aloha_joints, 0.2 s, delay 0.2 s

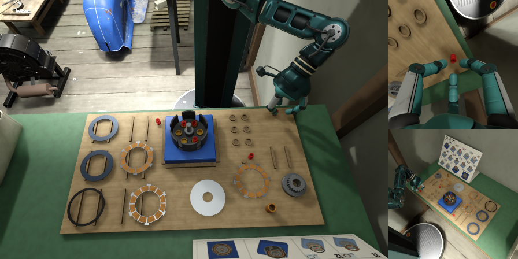R joints -62 5 89 -37 -101 -75, 287 261 879, 2 8 -100, -69 72 4, 30, tips 0 -23 153, 20 12 153, -20 12 152. Torso joints 831. Base. Camera 715 92 1450, -45 -12 -89, -24 97 -1
[-1.091, 0.094, 1.547, -0.651, -1.768, -1.309, 0.20, 0.000, -0.023, 0.153, 0.020, 0.012, 0.153, -0.020, 0.012, 0.152, 0.831, 0.000, 0.000, 0.000]

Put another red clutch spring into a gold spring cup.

[-1.089, 0.099, 1.471, -0.644, -1.711, -1.267, 0.17, 0.000, -0.022, 0.153, 0.019, 0.011, 0.153, -0.019, 0.011, 0.152, 0.831, 0.000, 0.000, 0.000]
